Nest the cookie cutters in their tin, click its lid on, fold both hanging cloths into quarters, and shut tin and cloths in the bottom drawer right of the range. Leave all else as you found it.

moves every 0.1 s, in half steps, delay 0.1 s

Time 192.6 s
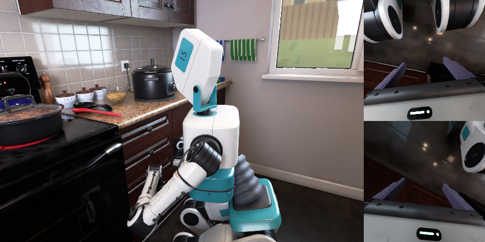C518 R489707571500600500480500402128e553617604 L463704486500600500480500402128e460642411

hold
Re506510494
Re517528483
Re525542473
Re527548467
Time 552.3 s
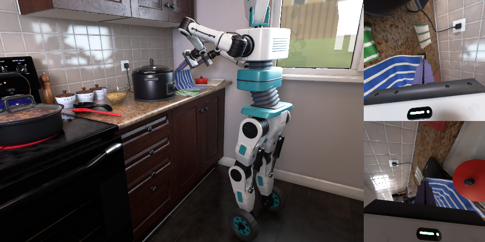C518 R515542738414550488551585489002e629534703 L487541694435558549454418535002e508472597

R492516508 L490516504
R498514506 L494512502
L496506500
R500502504
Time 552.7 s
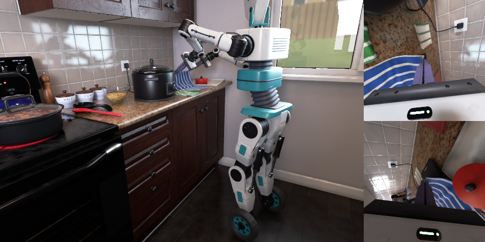C518 R513545739414550489551585489002e628534703 L486545695435558549454418535002e507474598

L498500498
hold
hold
R506500498502502500500 L502500494
R512502494 L510504490
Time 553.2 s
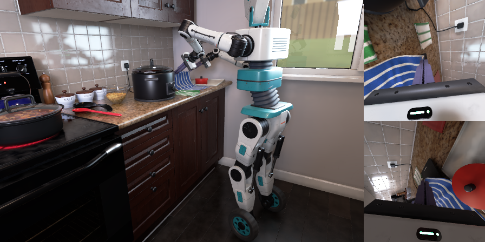C518 R514545738414550489551585489002e629535703 L486545695435558549454418535002e507474598

R518506491 L517504487
R522508489 L521506485e504494502
R527510487 L523508483e504494502
R531512487 L527512481e502498502
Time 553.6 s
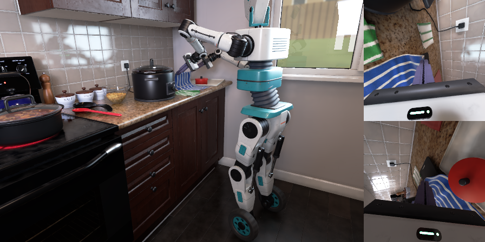C518 R517547736414550490551585489002e633538702 L490547692435557549454418535002e507474598

R531514487 L527512481e502500504
R529514487 L525514481e502502504
R529514487 L525516481500498500500e502506506
R529514487 L527516481e504504508
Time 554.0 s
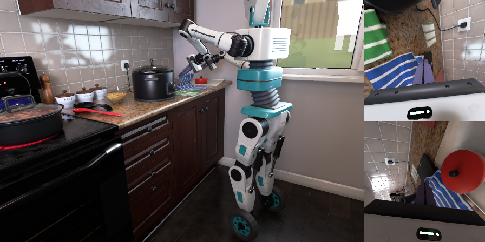C518 R525550731414550490551585489002e641545701 L497550688435557549454418534002e508474598

R529514487 L527514481
R529516487 L525516481
R528518489 L525518483
R526518489 L525518483
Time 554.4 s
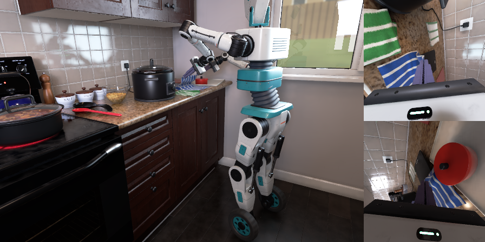C518 R530553728414550489551585489002e647548700 L502553685435557549454418534002e508475599

R526518489 L525518483
R526520489 L523522483
R526524491 L521524483
R524524491 L523524483
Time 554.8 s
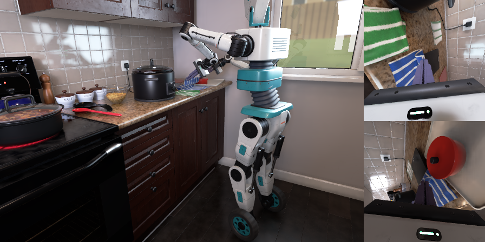C518 R536559724414550489551585489002e655552697 L509558681435557549454418534002e509478602

R524522491 L523524485
R524522493 L521524485e509510516
R524524493 L521524485500500502500
R522526491 L519524485
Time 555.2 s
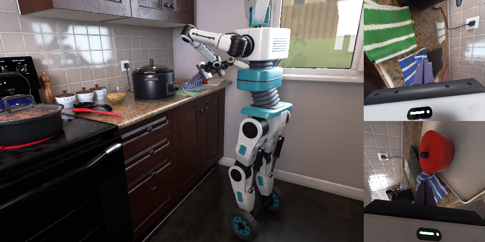C518 R541564721414550489551585489002e661555694 L514563678434557550455418534002e511481606

R522526491 L519526485500498502500
R520524493 L517526485
R518522495 L517526487502500502500
R516520497 L512522488
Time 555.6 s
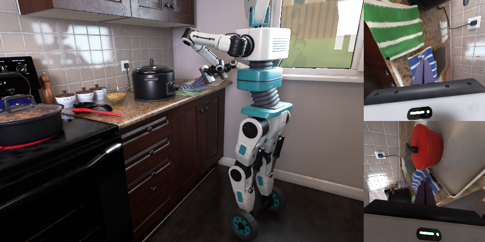C518 R545568719414550489551585489002e666557692 L517568675434556550455417533002e512484608

R512514498 L508516492500498502500
R508510500 L504512494
R506506502 L502508496
hold
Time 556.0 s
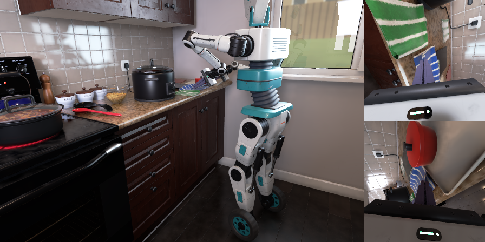C518 R547571717414550489551585489002e669558690 L520571674433555550456416533002e513488611

L498500498
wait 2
R500506506 L498504498
R500510506 L498510498
R502510504 L498510498
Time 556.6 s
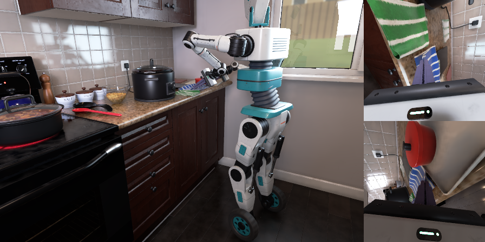C518 R547572717414550489551585489002e669558690 L520573674433555550456416533002e513489611

R502508506 L498508498
R502506506 L498506498
hold
hold
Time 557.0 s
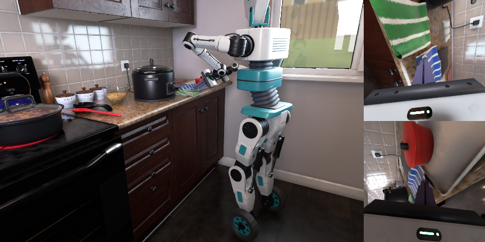C518 R548574717414550489551585489002e669559689 L520574674433555550456416532002e513490611

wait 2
R500502506 L498502498
R500504506
L496504498
R502502504
R502504504 L498502498
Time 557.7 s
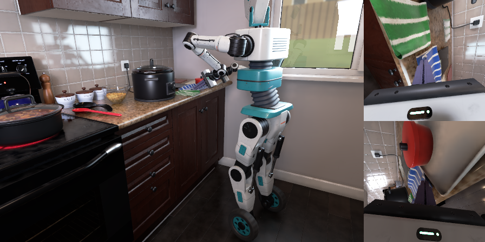C518 R548574717414550489551585489002e669559689 L520574674433555550456416532002e513490611

R502504504 L500502496
R506504502 L502502494
R510506498 L506502492
R514506497 L510502490
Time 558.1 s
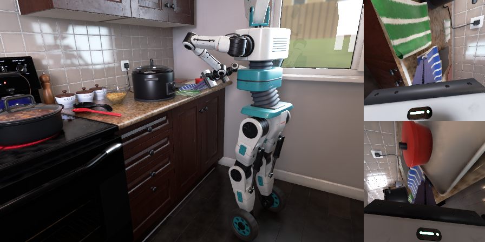C518 R548574717414550489551586489002e670559689 L520574674433555550456416532002e513491612

R516506495 L512502488
R516506495 L513502486
R518508493 L515502487
R518508493 L515502487
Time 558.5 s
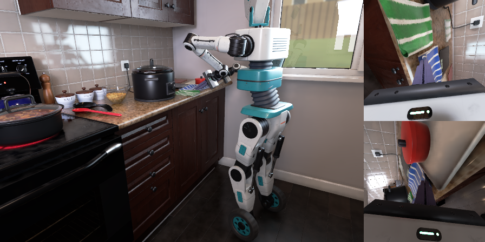C518 R551575715414549489550586489002e674559687 L523575671433554551456416532002e514492613

R518508495 L515504487
R516508495500502496500 L512504488
R514508497 L510504490
R510508498 L506504490
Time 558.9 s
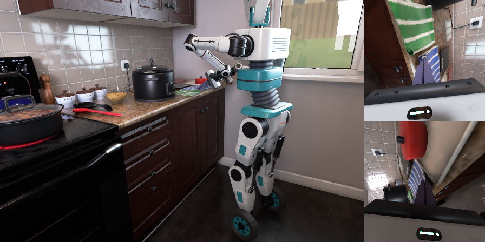C518 R554575712414549490550586489002e678559686 L526575669433554551456416532002e516493614

R506508500 L504504492
hold
R504508504
L498504498
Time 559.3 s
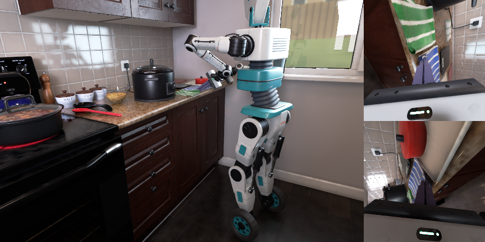C518 R555575712414549490550586489002e678559686 L527575668433554551456416532002e516493614

hold
R502506504500502498515 L498502498498500500515
R502500504 L498496498
R502496504 L498492498
R504496502 L498490500500498500500
R502502500
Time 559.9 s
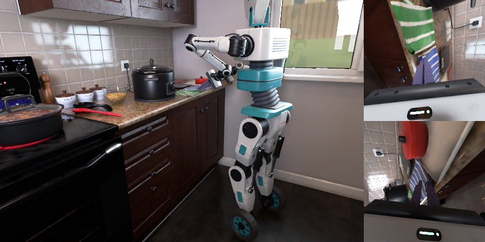C518 R555573712414549490550586489016e678559686 L527574668433554550457416533005e515492614

hold
R504500500 L506498498
R516496499 L514494493
R526492495 L523490487
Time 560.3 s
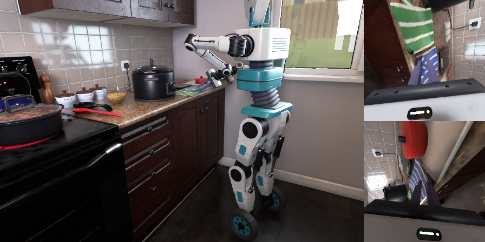C518 R556573712414550490551585489017e680558686 L528573667433554550456416532017e516492614

R532484493502500498500 L529488481
R530480491502504494500 L529482483496504496500
R518476489504506488500 L520476491492506492500
R509472486505508484500 L512472494490506488500
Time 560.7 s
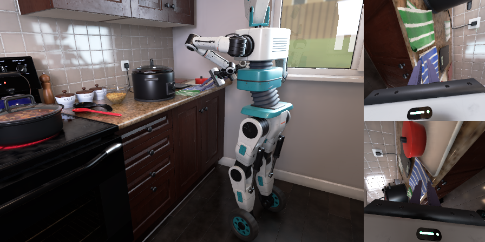C518 R562570711415552492553584489017e685556686 L533570664434556550456417534017e517491615

R502470488505510482500 L510472496488508488500e479458469
R502474488505508484500 L510472498488508488500e481460469
R502476490505508486500 L510474498490508490500e483468471
R502482494504506488500 L508480498492506492500
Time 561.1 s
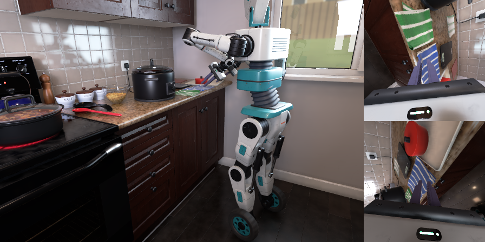C518 R564563707423563501563577488017e682552692 L536563663444567549450425544017e512482607

R502486494504504492500 L504486498494504494500
R502490496502504496500 L502490500496502496500
R500496498500502498500 L502496500
hold
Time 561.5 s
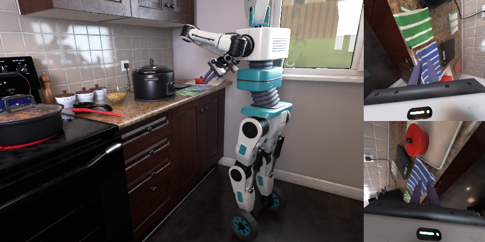C518 R564560707426567505566574488017e679551694 L537560663448571547448429548017e510479604

hold
hold
B503500495
B511500482
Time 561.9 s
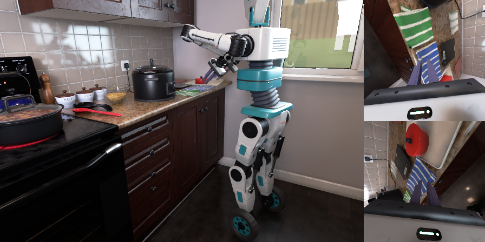C518 R564560707426567505567574487017e679551694 L537560663448571547448429548017e510480606

R500502502 B521499465
R500504504 B529499450
R502502504 L500502504 B533498443
L502500502 B532498443
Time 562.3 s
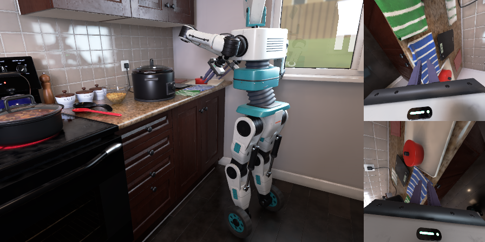C518 R573560721428568514565574479017e686551694 L540560681454571553455429554017e506480630

B528499450
B520500464
B510500483
L498498496
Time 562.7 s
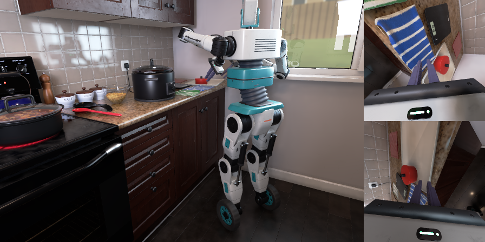C518 R583560735430567523561574471017e691551694 L546560699461571559462430560017e506480649

R498498498
hold
hold
hold
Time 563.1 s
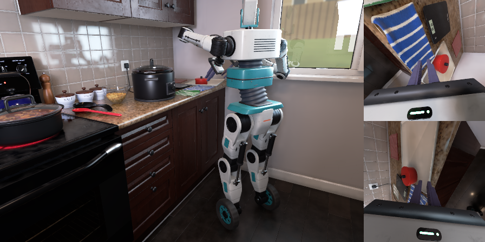C518 R583560735430568523561574471017e691551694 L546560699461571559462429560017e505480650

hold
R496498496498504498540 L494498500498504498540
R490496490494510496540 L486496501494506498540
R485494483492516494540 L478492501490510496540
